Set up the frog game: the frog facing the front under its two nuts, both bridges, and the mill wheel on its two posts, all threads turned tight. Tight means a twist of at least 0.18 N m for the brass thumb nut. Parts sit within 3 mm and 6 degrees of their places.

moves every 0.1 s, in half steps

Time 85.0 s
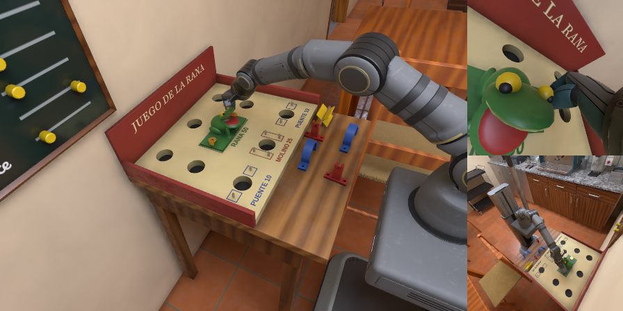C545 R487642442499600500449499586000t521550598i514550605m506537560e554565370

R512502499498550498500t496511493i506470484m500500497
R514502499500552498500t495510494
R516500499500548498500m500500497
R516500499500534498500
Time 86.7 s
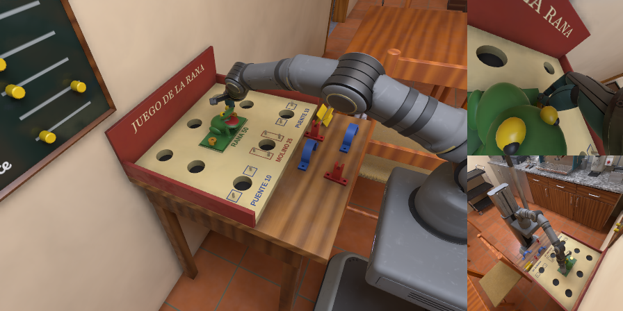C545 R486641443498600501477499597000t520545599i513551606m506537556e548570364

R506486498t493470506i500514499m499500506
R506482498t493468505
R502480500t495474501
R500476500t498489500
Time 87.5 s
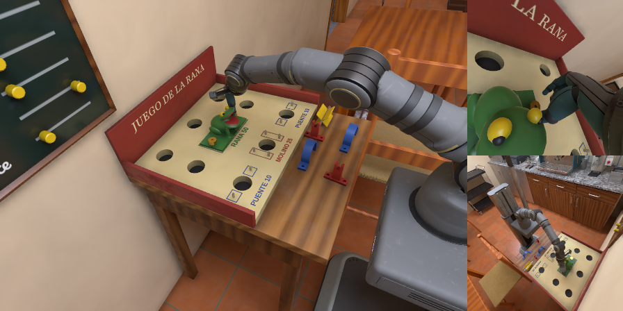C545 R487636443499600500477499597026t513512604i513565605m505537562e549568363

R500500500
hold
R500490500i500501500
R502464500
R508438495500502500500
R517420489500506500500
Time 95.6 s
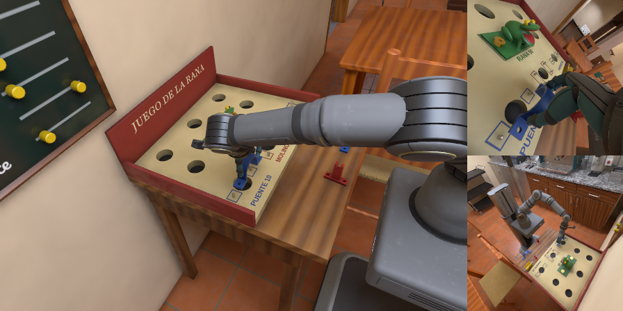C545 R497632375500600500548500588062t513503604i518577606m503578605e552556318

R475516486
hold
hold
hold
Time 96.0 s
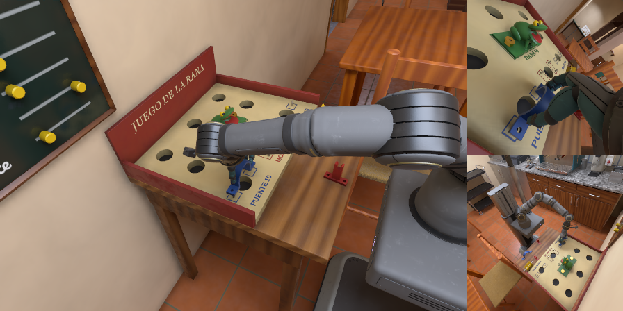C545 R494634373500600500547500588062t513503604i518577606m503578605e550559317

hold
R502500502
R502500504498498502500
R502504504
R502506504
R502510502
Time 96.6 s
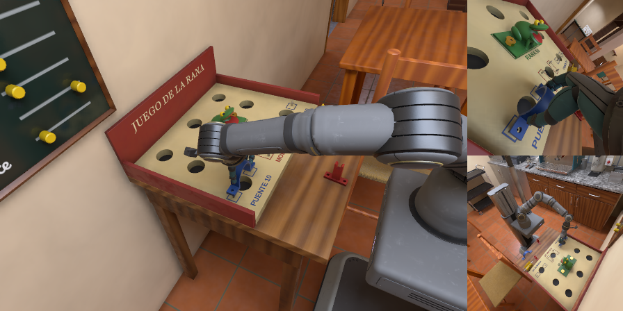C545 R494635373499600499546501589062t513503604i518577606m503578605e550558318

R502512502
R502512502
R500512502
R500512502
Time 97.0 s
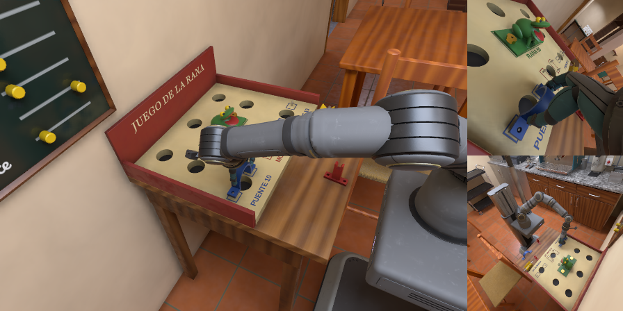C545 R494637373499600499546501589062t513503604i518577606m503578605e550559317

R500512502
R500512502
R500512502
R500508500
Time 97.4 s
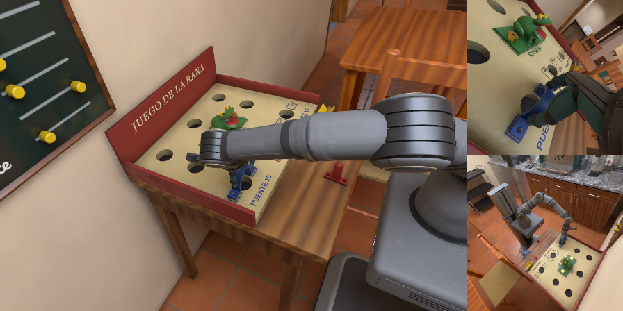C545 R494639373500600499546501589062t513503604i518577606m503578605e549560317

hold
hold
R500500502
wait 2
Rt500511500i500493501m500496500
Rt500501500i500501500m500500501
R500498502t500499500m500501500
R500494502t500499500i500501500m500501500
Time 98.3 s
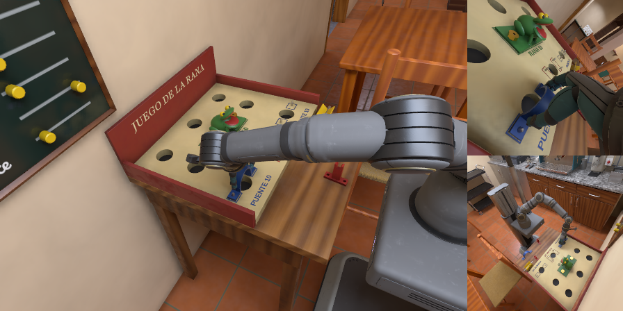C545 R494639373499600499546501589066t512501604i518579605m503580606e549560317

R502476502t500498500i500502500m500502500
R502458502t500498500i500503500m500503500
R502446502t500491500i500507500m500508500
R502446502i500506499
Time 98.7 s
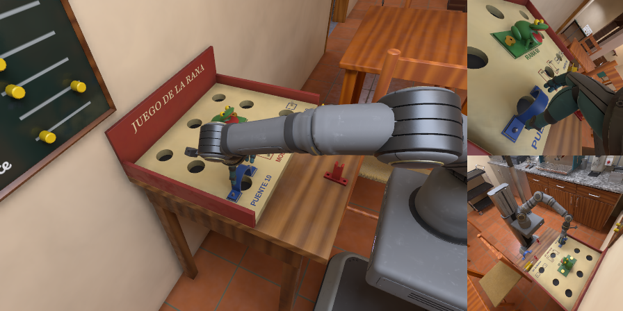C545 R494633373499600499546501589078t512495605i518585605m503585606e550558318

R500462502m500504499
R500478502i500501500
hold
hold
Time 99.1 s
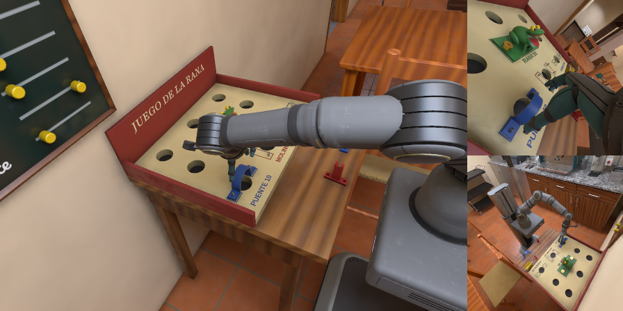C545 R494630373499600499546501589081t512492604i518587605m503587605e552556318

hold
hold
B496500500
B484500501
B470500502
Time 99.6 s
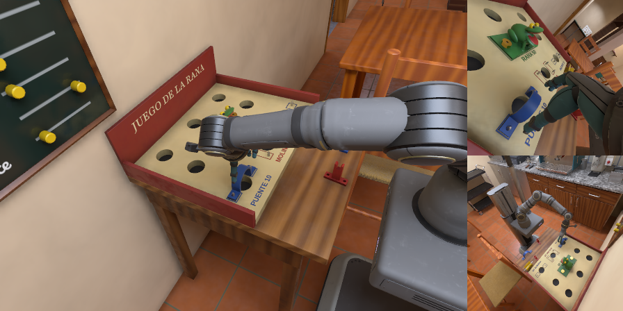C545 R497630372500600499546501589081t512492604i518587605m503587605e554556317

B465500502
B472500501
B486500501
hold
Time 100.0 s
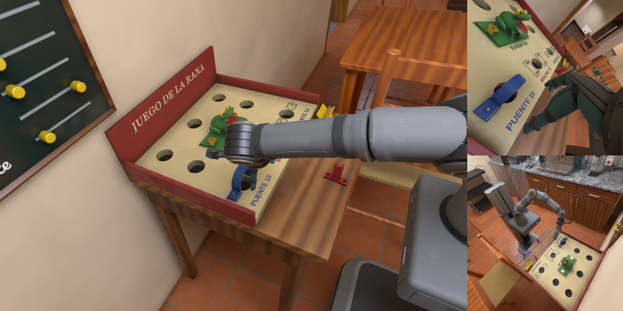C545 R506629366499600499546501589081t512492604i518587605m503587605e564556311

hold
R500500502
hold
hold
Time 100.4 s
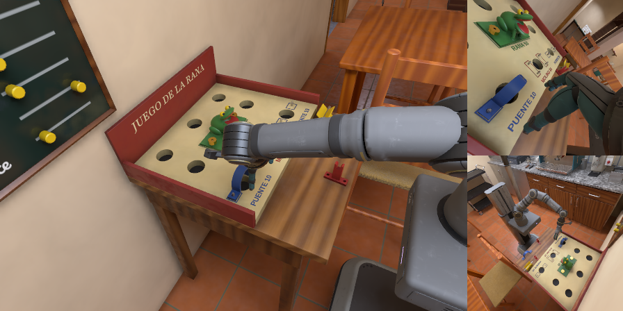C545 R506630366499600499546501589081t512492604i518587605m503587605e564556311

hold
R523500518
R549498536500502500500
R581498558
R602498573500504500500
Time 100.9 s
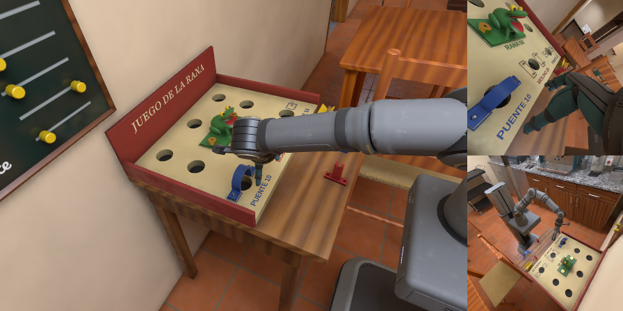C545 R511630370499600499546501589081t512492604i518587605m503587605e566553312

R615498582
R619498585500504500500
R621500585
R621500585500504498500
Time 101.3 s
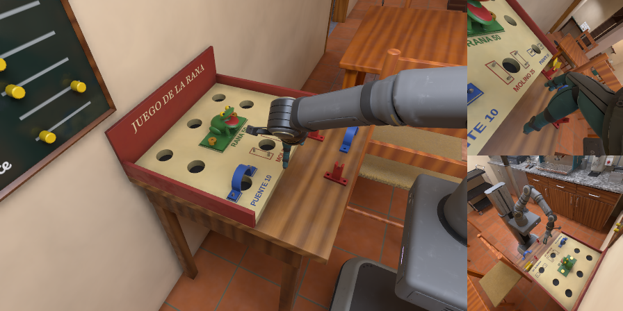C545 R529629383499600499548501588081t512492604i518587605m503587605e573545315

R621500585500504498500
R621498585500504498500
R623498585500504500500
R623498585502504500500
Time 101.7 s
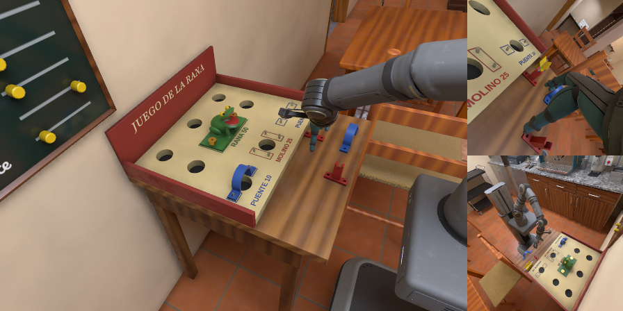C545 R549629396499600499550501587081t512492604i518587605m503587605e578540320

R621500585502504500500
R619500583502504498500
R612504580500504498500
R600510571500504498500
